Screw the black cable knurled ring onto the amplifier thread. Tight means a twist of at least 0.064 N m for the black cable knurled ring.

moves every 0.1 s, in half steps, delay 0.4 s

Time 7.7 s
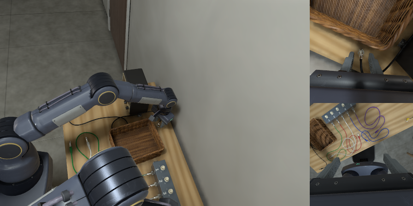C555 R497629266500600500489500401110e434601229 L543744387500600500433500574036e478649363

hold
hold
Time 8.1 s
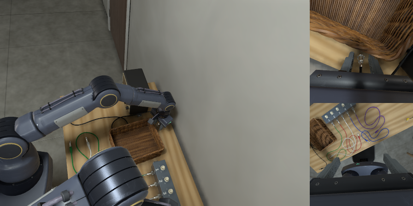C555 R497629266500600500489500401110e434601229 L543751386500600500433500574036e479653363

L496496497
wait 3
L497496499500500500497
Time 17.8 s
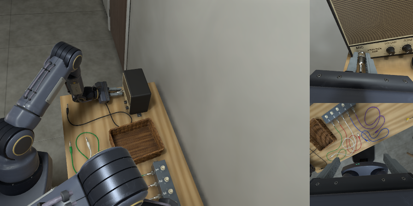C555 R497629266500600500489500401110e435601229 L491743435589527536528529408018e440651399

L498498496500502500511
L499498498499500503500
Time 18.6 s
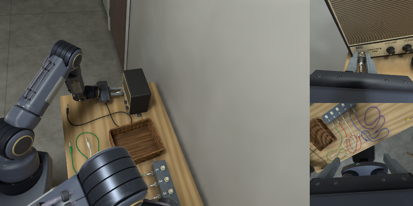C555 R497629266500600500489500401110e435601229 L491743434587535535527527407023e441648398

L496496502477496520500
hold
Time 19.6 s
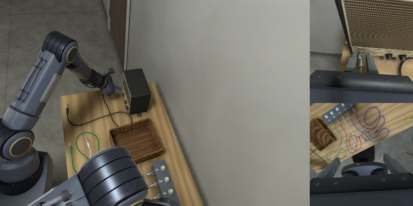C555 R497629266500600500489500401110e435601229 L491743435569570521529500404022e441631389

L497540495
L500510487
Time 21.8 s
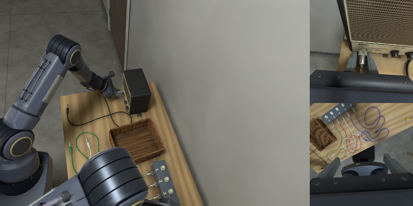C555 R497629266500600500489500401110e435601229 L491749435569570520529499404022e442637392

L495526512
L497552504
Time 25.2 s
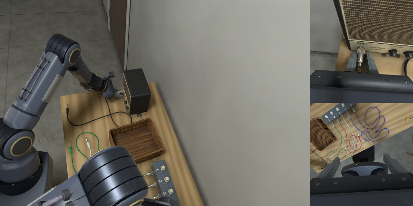C555 R497629266500600500489500401110e435601229 L491749434569570521530500404022e441635392

L500540496
L501512486
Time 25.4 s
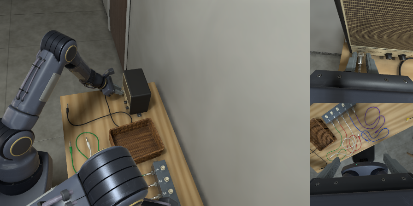C555 R497629266500600500489500401110e435601229 L491743434569570521530500404022e440631390

L501470486
L499444494
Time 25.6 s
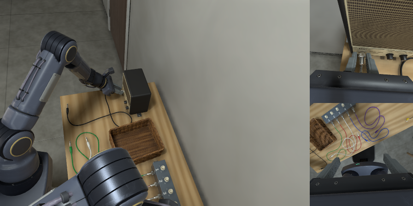C555 R497629266500600500489500401110e435601229 L491745435569569520529499404022e440633391

L502446504
L496476509
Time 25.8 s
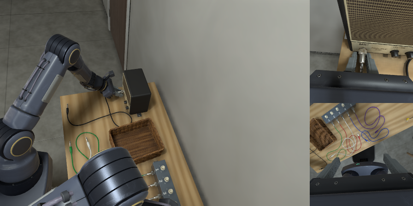C555 R497629266500600500489500401110e435601229 L491750435569570521529499404022e441637393

L495524512
L497552504
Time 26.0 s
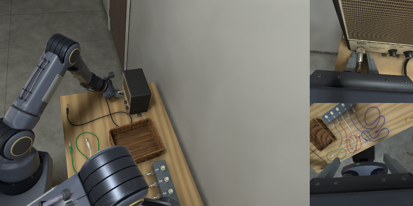C555 R497629266500600500489500401110e435601229 L491749434568570521529499404022e441635392

L500542496
L501514486
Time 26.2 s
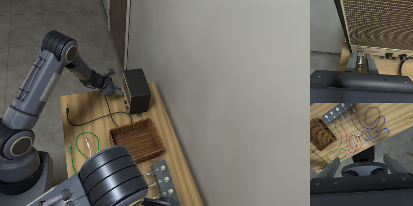C555 R497629266500600500489500401110e435601229 L491743434568570521529500404022e439631390

L501470486
L499444494502500499507
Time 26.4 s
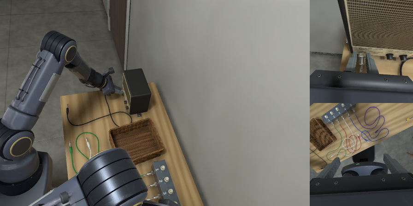C555 R496629266500600500489500401110e435601229 L491744435569569520529499404022e440633391

L503446501
L498474501501502497500
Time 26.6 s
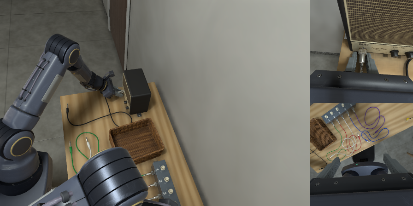C555 R497629266500600500489500401110e435601229 L491750435569570521529499404022e441637393

hold
L497500504
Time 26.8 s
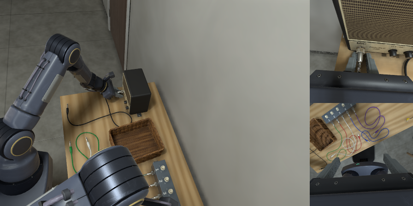C555 R497629266500600500489500401110e435601229 L491750434568570521530499404022e441635392

hold
hold
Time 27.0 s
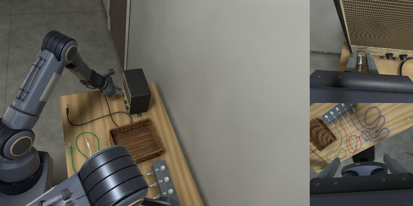C555 R496629266500600500489500401110e434601229 L491743434568570521530500404028e440631390

hold
hold
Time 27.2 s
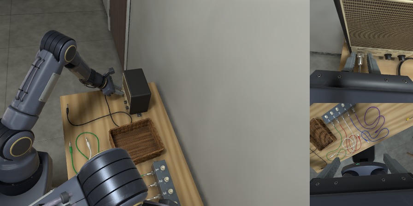C555 R497629266500600500489500401110e435601229 L491743435569570521529500404029e439631390

L499502498492500493500
L498506496481500485500
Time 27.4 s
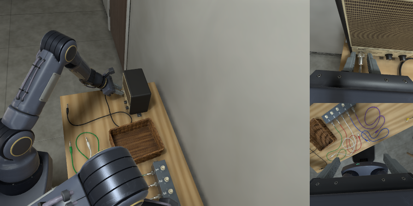C555 R497629266500600500489500401110e435601229 L491743435569570521529500404029e439631390

L496510497477498483500
L498508496477498483500
L499504498485500490500
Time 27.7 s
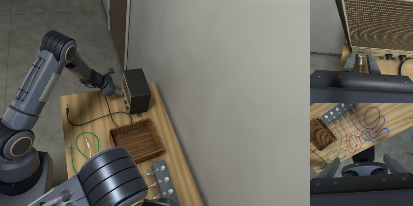C555 R497629266500600500489500401110e435601229 L491743435569569521529500404029e439631390

hold
hold
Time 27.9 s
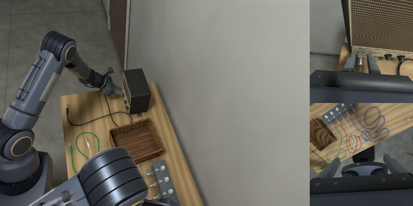C555 R497629266500600500489500401110e435601229 L491744435572567516529492405029e438634392

L498498496500500500471
hold
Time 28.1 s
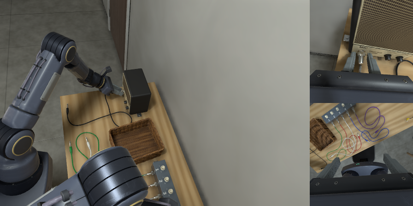C555 R497629266500600500489500401110e435601229 L491745434576564511529481406029e437637395

hold
hold
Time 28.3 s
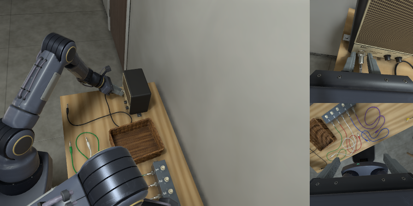C555 R497629266500600500489500401110e435601229 L491745435577563509529479407029e437638395

hold
hold
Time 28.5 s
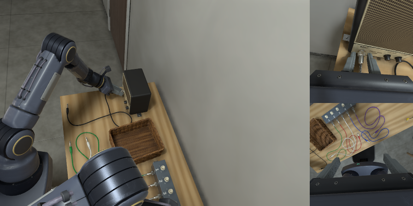C555 R497629266500600500489500401110e435601229 L491745435577563509529479407029e437638395

L499496498503500501500
L499496498515500503500
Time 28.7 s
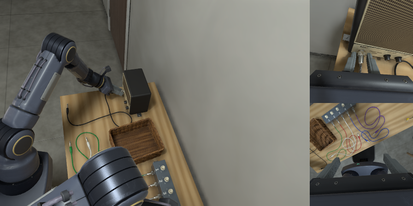C555 R497629266500600500489500401110e435601229 L491745435577563509529479407020e437638395

L498496501529500507500
L498496501535500510500
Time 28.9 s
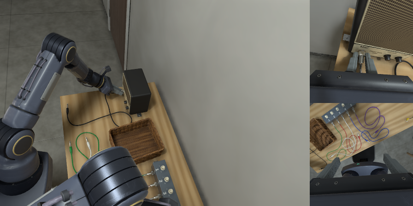C555 R497629266500600500489500401110e435601229 L491745435577563509529479407018e437638395

L499498498536502512500
L499500498535502510500
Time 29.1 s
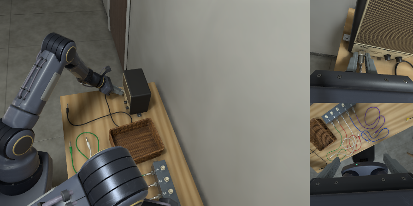C555 R497629266500600500489500401110e435601229 L491745435577563511529481406018e437638395

L499500498533500510500
L499500498520500507500
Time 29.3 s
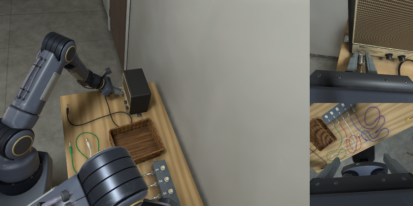C555 R497629266500600500489500401110e435601229 L491745435575564516529490405018e438636394

hold
hold
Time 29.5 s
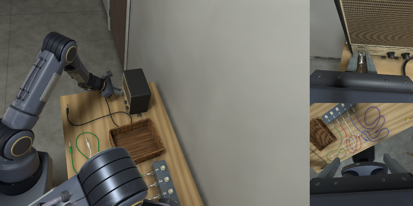C555 R497629266500600500489500401110e435601229 L491745435572564527529508405018e439634392

L499502498501500502515
hold
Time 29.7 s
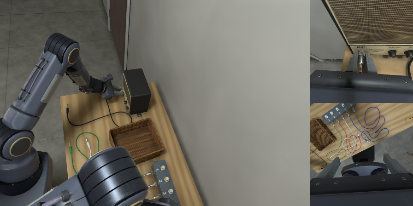C555 R497629266500600500489500401110e435601229 L491745435570562535529519406018e442634391

hold
hold
L495494498
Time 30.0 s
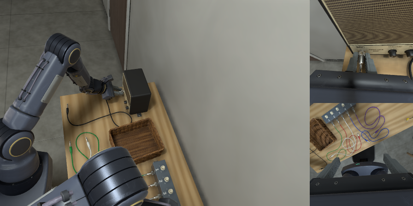C555 R497629266500600500489500401110e435601229 L491745435570563535529520406018e442634390

L482482492
L468470483
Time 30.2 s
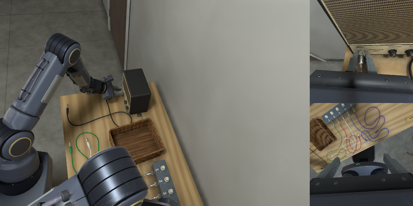C555 R497629266500600500489500401110e435601229 L491745435569563535529521407018e443634390

L459462479
L454458475
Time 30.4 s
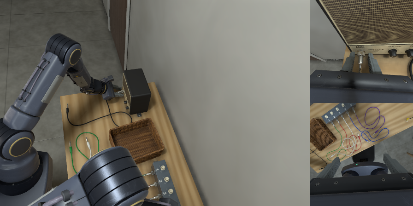C555 R497629266500600500489500401110e435601229 L491745435569563535529521406033e443634390

L451452472
L452454474
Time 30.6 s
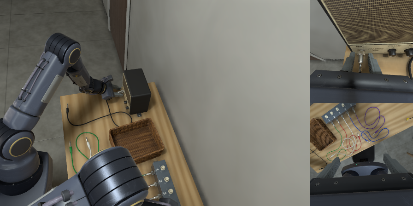C555 R497629266500600500489500401110e435601229 L490744434569563535529521406033e442632389

L468472483
L487490493
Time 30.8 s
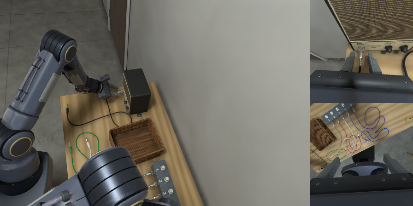C555 R497629266500600500489500401110e435601229 L485740432569563535529521407033e439628388

hold
hold
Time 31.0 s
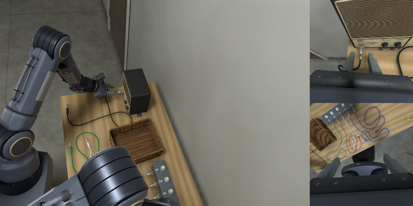C555 R497629266500600500489500401110e435601229 L480735429569563535529521407033e436623386

hold
hold
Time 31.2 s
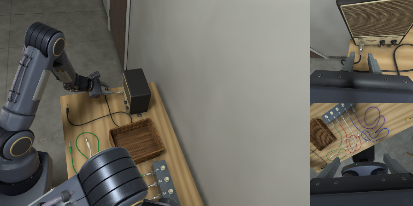C555 R496629266500600500489500401110e435601229 L476732427569563535529521407033e433620384

hold
hold
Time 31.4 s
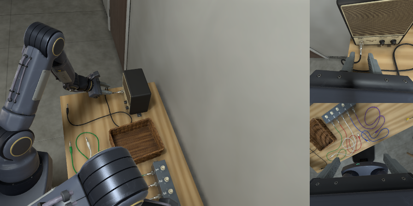C555 R497629266500600500489500401110e435601229 L476732427569563535529521407033e433620384

hold
hold
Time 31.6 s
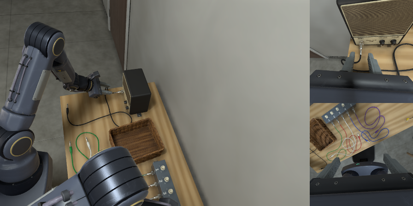C555 R497629266500600500489500401110e435601229 L476732427569563535529521406033e433620384

hold
hold
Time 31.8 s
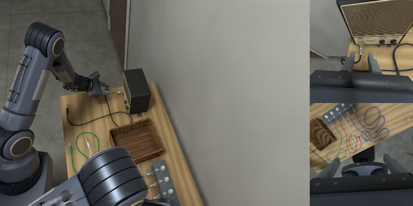C555 R497629266500600500489500401110e435601229 L476732427569563535529521406033e433620384

hold
hold
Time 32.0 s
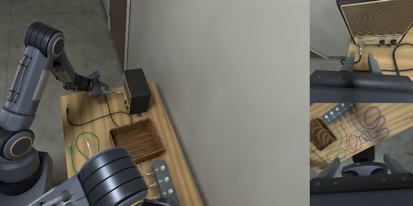C555 R497629266500600500489500401110e435601229 L476732427569563535529521406033e433620384

hold
hold
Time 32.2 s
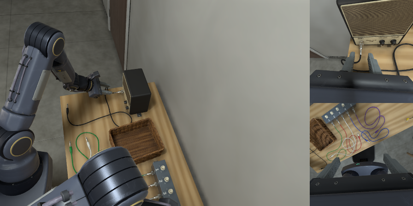C555 R497629266500600500489500401110e435601229 L476732427569563535529521406033e433620384

done
